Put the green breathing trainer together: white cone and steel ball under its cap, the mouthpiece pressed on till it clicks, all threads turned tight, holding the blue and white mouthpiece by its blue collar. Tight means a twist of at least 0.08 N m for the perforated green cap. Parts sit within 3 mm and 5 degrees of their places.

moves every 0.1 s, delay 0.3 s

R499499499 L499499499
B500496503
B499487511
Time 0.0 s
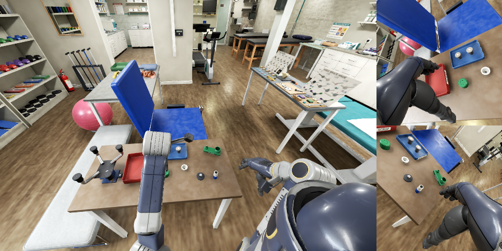C540 R564632318500600500465500594096t515488623i521606624m504606625r487607622l472604602e546640258 L474621338500600500534500406096t515512623i521394624m504394625r487393622l472396602e475624257

R501500499 L501500499 B499474522
B499462532
B499453539
B498448544
B499446546
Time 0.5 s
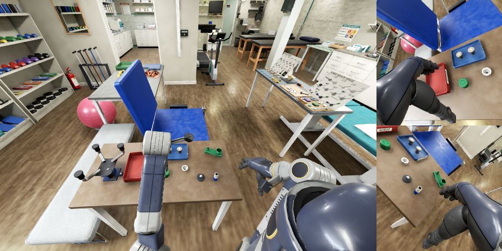C540 R564631319501600500465500594096t515488623i521606624m504606625r487607622l472604602e547640258 L474621338500600500534500406096t515512623i521394624m504394625r487393622l472396602e476624258

B499448545
B499453540
B499460534
B499470525
B499483515
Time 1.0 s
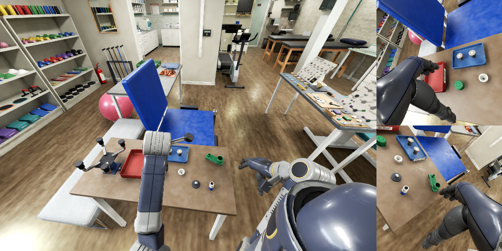C540 R563632318500600500465500594096t515488623i521606624m504606625r487607622l472604602e544640257 L473622338500600500534500406096t515512623i521394624m504394625r487393622l472396602e472623257

hold
hold
hold
hold
hold
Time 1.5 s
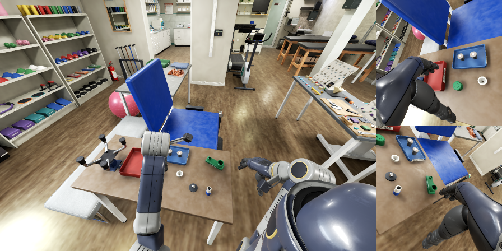C540 R562632318500600500465500594096t515488623i521606624m504606625r487607622l472604602e545640258 L472621337500600500534500406096t515512623i521394624m504394625r487393622l472396602e474624257

hold
hold
hold
hold
hold
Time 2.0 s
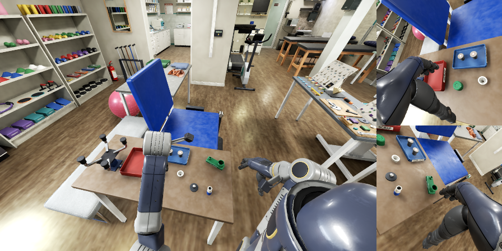C540 R563632318500600500465500594096t515488623i521606624m504606625r487607622l472604602e546640258 L473622338500600500534500406096t515512623i521394624m504394625r487393622l472396602e475623257

hold
Ri501500500r500495501
Rm501500500r500472499l501485506
Ri502500500m502500500r501441477l505454502
Rr502443452l507438477
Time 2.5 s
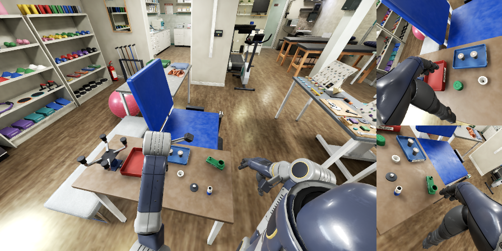C540 R563632318500600500465500594096t515488623i521606624m504606625r487606622l472604602e546640258 L474622338500600500534500406096t515512623i521394624m504394625r487393622l472396602e475624257

Rr504470449l505456453
Rl502485461
Rl501501480
Rl501500495
R496501500500498500500t500506501i500490501m500493500r500500499l501500497 L498499499
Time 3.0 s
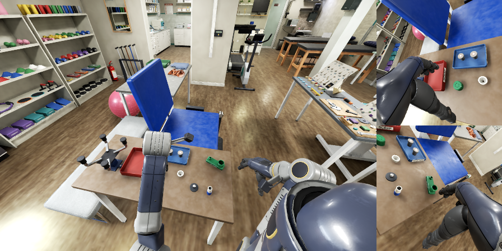C540 R563632318500600500465500594096t515488623i523605624m506606625r490540571l478537571e546640258 L474621338500600500534500406096t515512623i521394624m504394625r487393622l472396602e475624257

R488504504500494500500t500512501i500485501m500488500 L494499500500499500500
R478509510500488500500t500512501i501487500m500488500 L488499501500497500500
R467515516500481500500t500513500i501490500m500488500 L483500501500496500500
R458519520501477500500t500505500i500495500m500490500 L478500502500495500500
R453520523501474500500t500505500i500496500m501495500 L472499503500493500500
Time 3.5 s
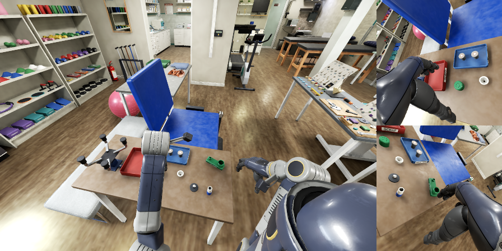C540 R560633320500600500459500591083t515497624i523593625m506597625r490540566l479539560e546640258 L472621338500600500536500407096t515512623i521394624m504394625r487393622l472396602e475623258

R452520523501473500500t500503500m501500500 L469499503501492500500
R452521523501473501500t500511500i500495500m500497500r500500498l500500499 L467500502501492500500
R452521523500473501500t500501500i500499500m500499500r499500500l500499500 L466500501500492500500
R451521524501473500500t500499500i500501500m500498500r500500501l500500501 L466499500500492500500
R451521524501473500500t500497500r500500501l500500501 L466499499500492500500
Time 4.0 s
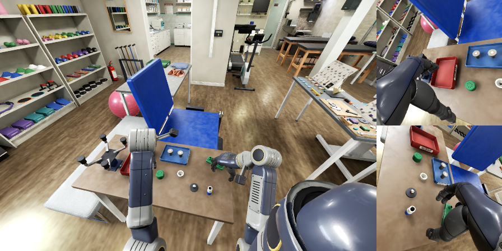C540 R537644332500600499422501563064t515507624i524585625m507587625r490540566l479539559e548640259 L458622340500600500547500412096t515512623i521394624m504394625r487393622l472396602e472623260

R452520523501473501500 L467499497500493500500
R452521523501473501500 L471499497500493500500
R452522524501473501500 L476499497500494500500
R455524522501474501500 L482500497500496500500
R461528519501475501500 L487500498501497500500
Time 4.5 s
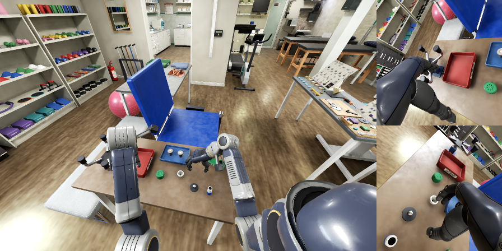C540 R510657346501600499401501516061t515509624i524584625m506585625r490540566l478539560e552637275 L440621340500600499559499419096t515512623i521394624m504394625r487393622l472396602e468623263

R470528515501478501500 L492499498500498501500
R483524508501485501500
R494517503501492501500 L500499498500500500500
hold
R500500499
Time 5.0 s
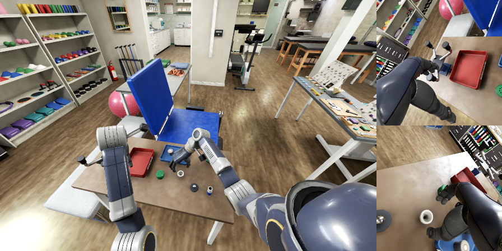C541 R490672356501600499404501471061t515509624i524584625m506585625r490540566l478539560e548627298 L432621340500600499564500423096t515512623i521394624m504394625r487393622l472396602e465622264

hold
hold
L499500499
hold
L499499498
hold
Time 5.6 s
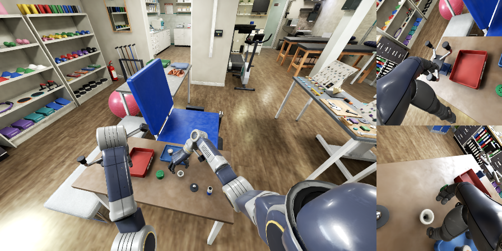C540 R489675357500600500406500467061t515509624i524584625m506585625r490540566l478539560e546625301 L432621340500600499564500423096t515512623i521394624m504394625r487393622l472396602e465622264

hold
hold
R500504498t500505500i500495500m500495500
R501510497
R501515497t500505500i500495500m500495500
R500516498t500504500i500495500m500495500
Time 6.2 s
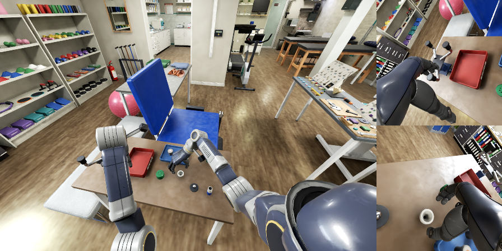C540 R489675357500600500406500467061t515509624i524584625m506585625r490540566l478539560e546625301 L432621339500600499564500423096t515512623i521394624m504394625r487393622l472396602e465622264

R500514498t500504500i500495500m500495500
R500512499t500504500i500495500m500495500
R500508499t500504500i500495500m500495500
R500504499t500504500i500495500m500495500
Rt500504500i500495500m500495500
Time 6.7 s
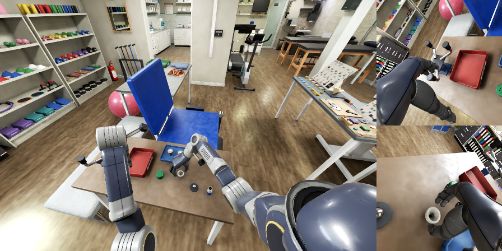C540 R489682356500600500406500467046t515516625i524576625m506576625r490540566l478539560e545626300 L432621339500600499564500423096t515512623i521394624m504394625r487393622l472396602e465622264

Rt500505500i500495500m500495500
Rt500505500i500495500m500495500
Rt500501500i500499500m500499500
Rt500507498i499498499m500497498r500500499l500500499
Rt501512498i499496499m500495498r500500497l501500497
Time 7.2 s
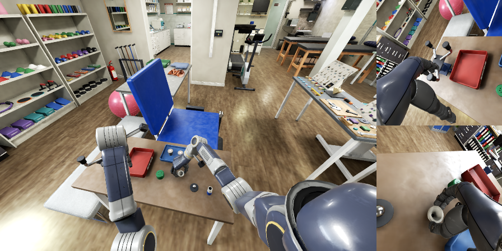C540 R489685356500600500406500467034t515521625i524569625m506569626r490540566l478539560e545626300 L432621339500600499564500423096t515512623i521394624m504394625r487393622l472396602e465622264

Rt501515497i499494499m500493498
Rr500500497l501501497
R500497499i499493498m499492497r500500497
R500488499500503500500r500500497l501500498
R503477499500507500500r500500497l500500498
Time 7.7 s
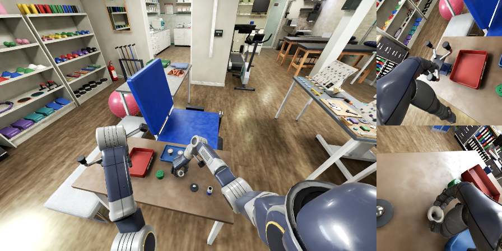C540 R489685356500600500406500467031t515522624i524568626m507569626r490540563l479539557e545626300 L432621339500600499564500423096t515512623i521394624m504394625r487393622l472396602e465622264

R515467502500514500500
R530463505500521500500m500493498r500501497l500500498
R545473508500524500500e519509482
R554485511500524500500t500514497l500501498
R558492513500524500500
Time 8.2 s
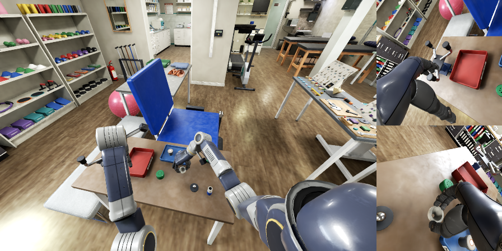C540 R494674357500600500402500482031t516522624i524567625m506568625r490540559l479540554e548628296 L432621339500600499564500423096t515512623i521394624m504394625r487393622l472396602e465622264

R559494513500525499500r500501499
R559493512500525499500
R558493512500524500500r499501499l500501499
R556495512500524500500
R551497510500523499500
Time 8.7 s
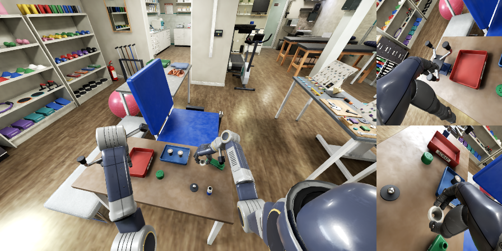C540 R524667364500600500404500529031t515522624i524567625m506568625r490541557l478541552e556633286 L432621339500600499564500423096t515512623i521394624m504394625r487393622l472396602e465622264

R535501507500519499500
R519505503500514499500
R507505500500507500500
hold
hold
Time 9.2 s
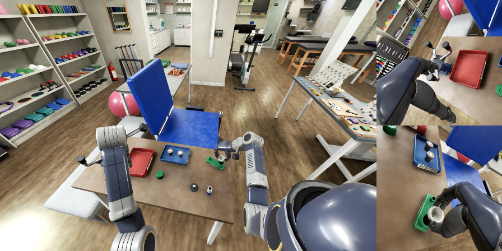C540 R550666370500600500424500565031t515522624i524567625m506568625r490542556l478542551e559634283 L432621339500600499564500423096t515512623i521394624m504394625r487393622l472396602e465622264

R499499499500500499500
hold
hold
R499507500
R498515500
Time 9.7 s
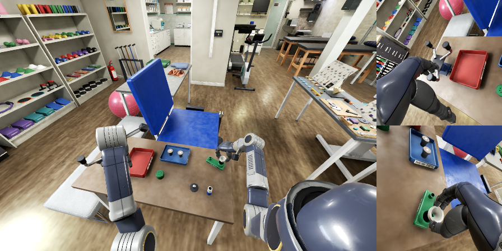C540 R551667370500600500427500568031t515522624i524567625m506568625r490542556l478542551e558634281 L432621339500600499564500423096t515512623i521394624m504394625r487393622l472396602e465622264

R498517499
R498514499
R499511499
R499507499
R499503498
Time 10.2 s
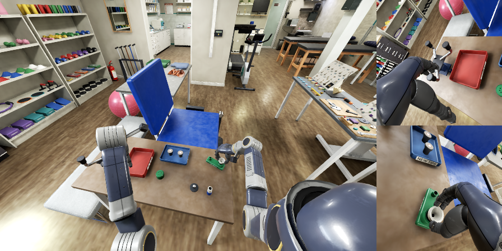C540 R551673370500600500427500568031t515522624i524567625m506568625r490542556l478542551e558634281 L432621339500600499564500423096t515512623i521394624m504394625r487393622l472396602e465622264

hold
R500499499
hold
R500499499500499500500t501510498i500495499m500495498r500501500
R500499499500496500500t500504500i500498500m500498500
R499498499500493500500t500499500i500501500m500501500r500499500
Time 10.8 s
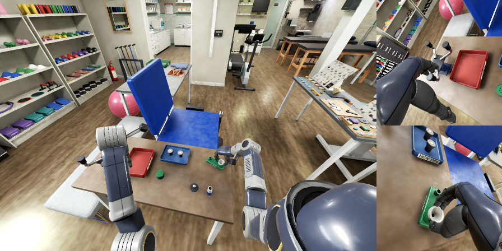C540 R551676370500600500427500568031t515522624i524567625m506568625r490542556l478542551e558635280 L432621340500600499564500423096t515512623i521394624m504394625r487393622l472396602e465622265

Rt500498500i500502500m500502500r500499500
R500497499501498500500t500497500i500504500m500503500
R499488498501496500500t500497500m500504500
R495479495500493500500t500498500i500504500m500504500r500500501l500499501
R481481484500488500500t500501500r500498503
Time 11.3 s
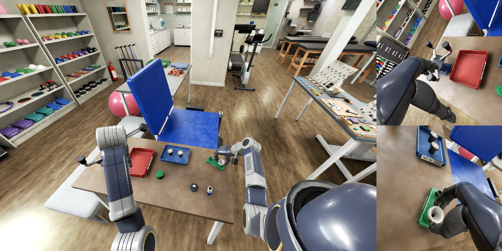C540 R551676370500600500422500563035t515520625i524569625m506570626r490542556l478542551e558634282 L432621339500600499564500423096t515512623i521394624m504394625r487393622l472396602e465622264

R465488471500483500500r500499506l501498505
R456495464499481500500r500499504l501499503
R453500462499482500500r500500503l501498503
R453502461500482500500r500500502l501499504
R453502461500482500500r500500502
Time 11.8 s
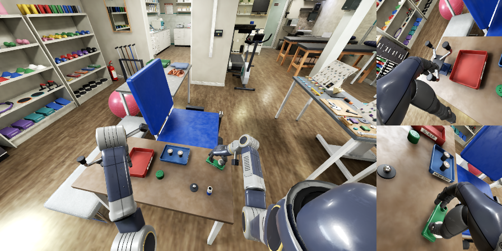C540 R540669362500600501410500544040t515519625i524574625m506575626r490540561l478540554e557635280 L432621339500600499564500423096t515512623i521394624m504394625r487393622l472396602e465622264

R455503463500483500500r500500502l500501503
R460505466499484501500r500500502
R472509476499487501500r500500502
R484511487500491500500
R494508494500495500500
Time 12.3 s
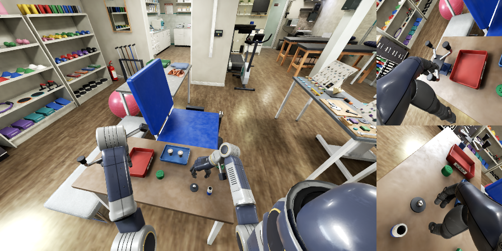C540 R515670342501600501401501512040t515519625i524574625m506575626r490540564l479539559e551638270 L432621340500600499564500423096t515512623i521394624m504394625r487393622l472396602e465622265

hold
hold
hold
R499505500t500506500i500495500m500494500
R499511500
R500515500t500506500i500494500m500494500
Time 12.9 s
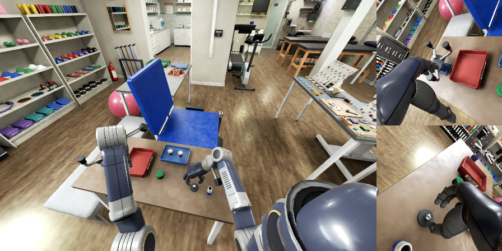C540 R509674336500600500400500500040t515519625i524574625m506575626r490540566l479539560e550639267 L432621340500600499564500423096t515512623i521394624m504394625r487393622l472396602e465622265

R500517499t500505500i500494500m500494500
R500515499t500505500i500494500m500494500
R500512499t500505500i500494500m500494500
R500508499t500505500i500494500m500494500
R500504499t500505500i500494500m500494500
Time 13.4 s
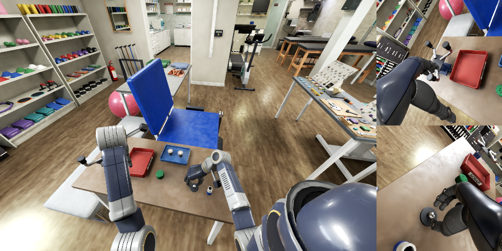C540 R509680337500600500400500500026t515526625i524567626m506567626r490540566l479539560e550639267 L432621340500600499564500423096t515512623i521394624m504394625r487393622l472396602e465622265

R500501499t500506500i500494500m500494500
Rt500504499i499498499m500498499
R500501499t501509497i499497498m500496497r500500499l500500499
Rt501513495i498495497m500494496r500500497l501500497
Rt501514495i499493498
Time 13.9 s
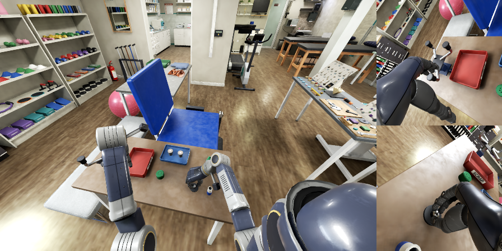C540 R509684337500600500400500500012t515532625i525559626m506559627r490540566l479539560e550639266 L432621340500600499564500423096t515512623i521394624m504394625r487393622l472396602e465622265

Rr500500497l501500497
Rr500500497
Ri498494498l500500498
R500498499r500500497l500500498
R500490499500501500500
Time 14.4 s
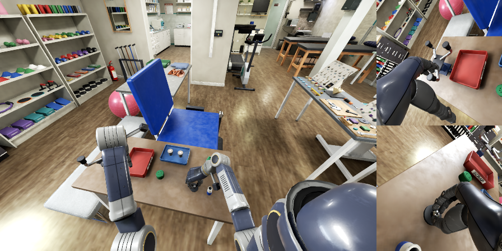C540 R509685337500600500400500500011t515533624i524558625m506559625r490540563l479539557e550639266 L432621340500600499564500423096t515512623i521394624m504394625r487393622l472396602e465622265

R501480500500503500500t501513496r500501497l500501498
R507469505500505500500
R516463512500508500500e507498512
R527470521500510500500r500501499l500501498
R537482528500511500500
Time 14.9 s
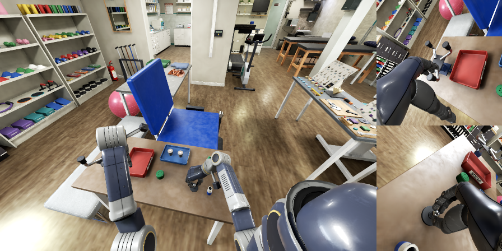C540 R509680337500600500400500502011t515533624i524559626m506559625r490540558l479540553e550639266 L432621340500600499564500423096t515512623i521394624m504394625r487393622l472396602e465622265

R541490531500512500500
R543494532500512500500r499502499
R543495532500511500500
R542495532500511500500
R539496530501511500500
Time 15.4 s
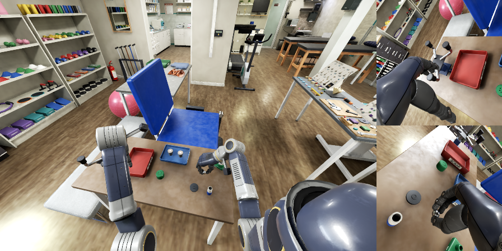C540 R525667350500600500402500521011t515533624i524559626m506559625r490541557l478541551e554637275 L432621340500600499564500423096t515512623i521394624m504394625r487393622l472396602e465622265

R535498526501511499500
R524502518500509499500
R513506509500506499500
R505504503501503499500
R501500500501501500500
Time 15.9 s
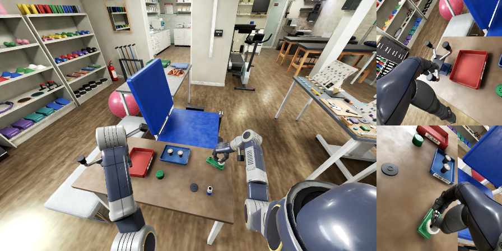C540 R547666367500600500409500541011t515533624i524559626m506559625r490543556l478541551e561632286 L432621339500600499564500423096t515512623i521394624m504394625r487393622l472396602e465622264

hold
hold
R500506499
R500512499
R499512499
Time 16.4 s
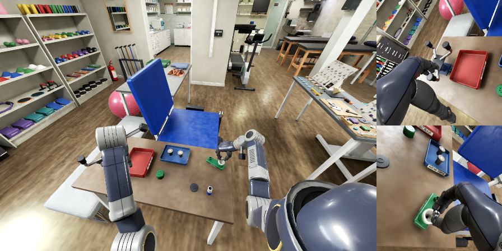C540 R551668370500600500412500547011t515533624i524559626m506559625r490543556l478541551e562631287 L432621339500600499564500423096t515512623i521394624m504394625r487393622l472396602e465622265

R499509499
R499505498
hold
hold
hold
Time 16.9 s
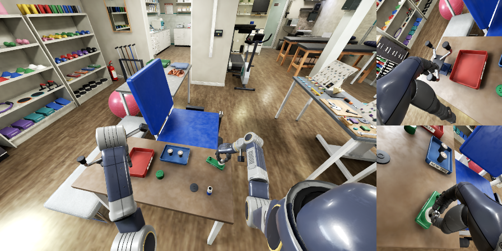C540 R551673370500600500411500546011t515533624i524559626m506559625r490543556l478541551e561631287 L432621339500600499564500423096t515512623i521394624m504394625r487393622l472396602e465622264

R499499499500496500500t500506498i499497499m500497499
R500498499500493500500t501500500i500499500m500499500
R500498499501495500500t500499500i500501500m500501500
R499497499t500498500i500503500m500503500
R496489498500499500500t500497500i500504500m500504500
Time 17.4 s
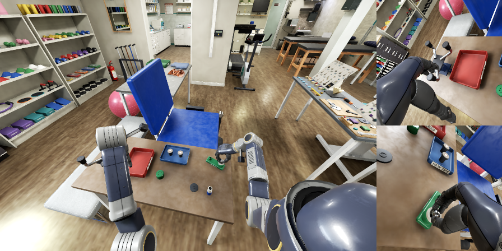C540 R551674370500600500410500543012t515532624i524559626m506559625r490543556l478541551e561631287 L432621339500600499564500423096t515512623i521394624m504394625r487393622l472396602e465622265

R491481497500498500500t500493500i500509500m500509500r500499502l500499501
R473485494500497500500t500485500i500516500m500515500r501497503l501497503
R454493491500497500500t500479500i500520500m500520500r500498506l501498505
R445498490500497499500t500482500i500519500m500519500r500499504e488506493 L499500498
R442500489500497500500e489504494
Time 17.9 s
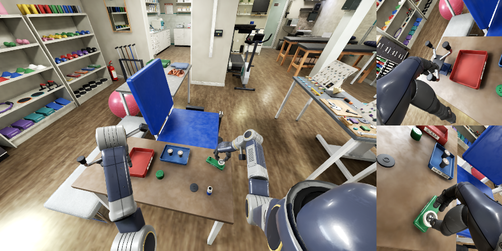C540 R548668369500600501408500539026t515526625i524567626m506567626r490542557l478541551e562630288 L432621339500600499564500423096t515512623i521394624m504394625r487393622l472396602e465622264

R441501489500497500500r500500502l500500502
R442502489500497500500r500500502
R442502488500497501500r500500502l500500502
R442501488500498501500r500500502
R442501489500498500500r500500502l501500502
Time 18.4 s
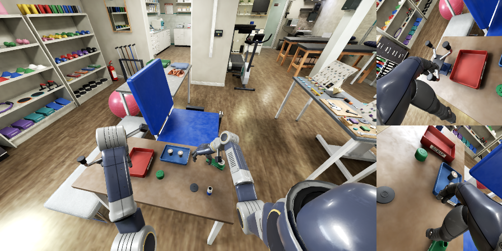C540 R517668364501600500406501533068t515505625i524589626m506588626r490540563l478539557e555633285 L432622339500600499564500423096t515512623i521394624m504394625r487393622l472396602e465623264

R442501489501497500500r500500502
R442501489501497501500
R443501489500497501500
R445502489500497500500
R451503491501498500500
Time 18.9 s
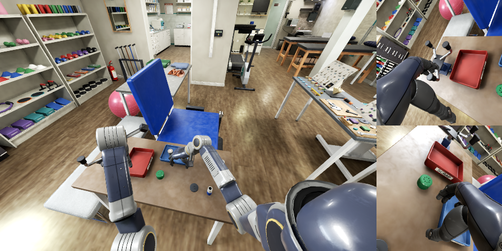C540 R485670359501600500404501528069t515505625i524589626m506588626r490540566l479539559e548633287 L432622339500600499564500423096t515512623i521394624m504394625r487393622l472396602e465623264

R465506493501498501500
R480509495
R492506498500499501500
hold
hold
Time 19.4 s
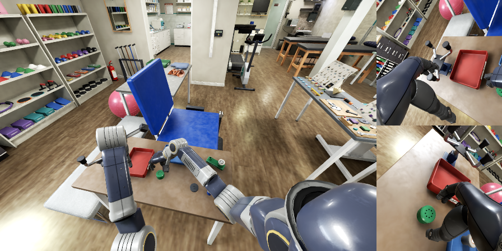C540 R460672354501600500403501524069t515505625i524589626m506588626r490540566l479539560e538629294 L432622339500600499564500423096t515512623i521394624m504394625r487393622l472396602e466623264

hold
hold
hold
R500505499t500504500i500497500m500495500
R500511499
R500515499t500504500m500495500
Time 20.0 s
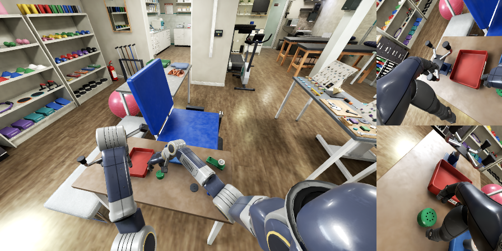C540 R459673354500600500403500523069t515505625i524589626m506588626r490540566l479539560e537629294 L432622339500600499564500423096t515512623i521394624m504394625r487393622l472396602e465623264

R500516500t500504500i500497500m500495500
R500515499t500504500i500497500m500495500
R500512499t499504500i500497500m500495500
R500508499t499504500i500496500m500494500
R500504499t500504500i500496500m500494500
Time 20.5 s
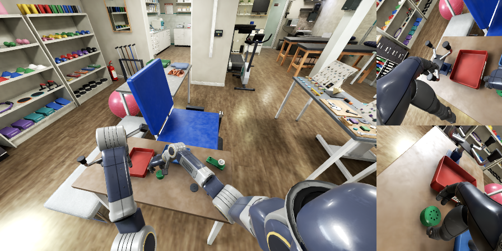C540 R459680354500600499403500523059t516510625i524585626m506582626r490540566l479539560e537629294 L432622339500600499564500423096t515512623i521394624m504394625r487393622l472396602e465623264

Rt500504500i500496500m500494500
R500500499t500504500i500494500m500494500
Rt500499500i500494500m500499500
Ri500493499
Ri500493499m500500499
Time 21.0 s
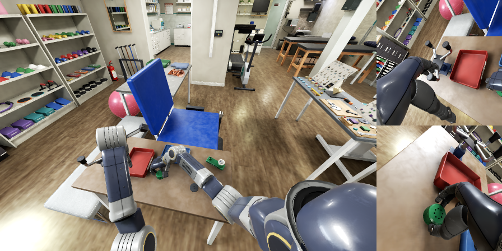C540 R459684354500600500403500523046t515516625i524579626m506573626r490540566l479539560e536629294 L432622339500600499564500423096t515512623i521394624m504394625r487393622l472396602e465623264

Ri500494500
Rt500507499i500499500m500497499
Rt501520497i499494499m500491498r500500498l500501498
Rt503530493i498488497m500487496r500500497l500500497
Rt503532492i498485496m499485495r500500497l501500497
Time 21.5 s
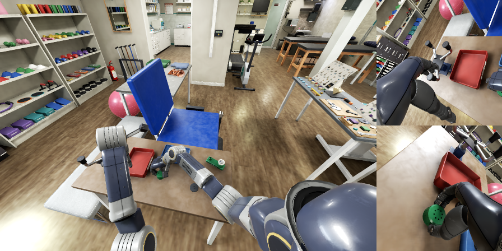C540 R459684354500600500403500523042t515514625i524570625m506572625r490540566l479539560e536629294 L432622339500600499564500423096t515512623i521394624m504394625r487393622l472396602e465623264

Rt502523495i498488497m499489496r500500497l501500497
Rt502521496i499489497r500500497
Rr500500497l500500498
Rm500490497r500500497l500500498
hold
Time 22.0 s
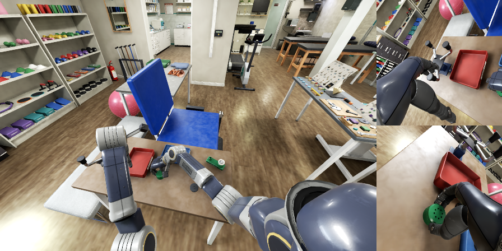C540 R459684354500600500403500523038t515518624i524571626m506570625r490540562l479539556e536629294 L432622339500600499564500423096t515512623i521394624m504394625r487393622l472396602e465623264

R501497499t501522495r500501497l500501498
R501487499500498500500
R503476499500495500500
R515464502501490500500
R529460504500486500500r500501499l500501499
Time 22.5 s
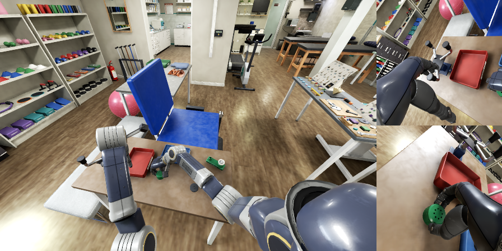C540 R459684354500600500403500523038t515517624i524571625m506570625r490540558l479540553e536629294 L432622339500600499564500423096t515512623i521394624m504394625r487393622l472396602e465623264

R545470507500485500500t501523495i498489497m500489496
R557484509500485499500t502526494i498487497m500488496r499501499l500501499e523496509
R562492509499485499500t502529492i498486496m500486495r499502499
R563494509499485500500t502531492i498485496
R563495510499485500500
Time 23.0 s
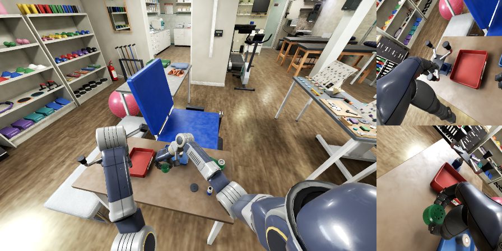C540 R471667357500600501400500504038t515517624i524571625m506570625r490542556l478541551e542628297 L432622339500600499564500423096t515512623i521394624m504394625r487393622l472396602e465623264

R563495510500486499500
R562495509500486499500
R562495509499485500500
R563495510499485500500
R562495509500486499500
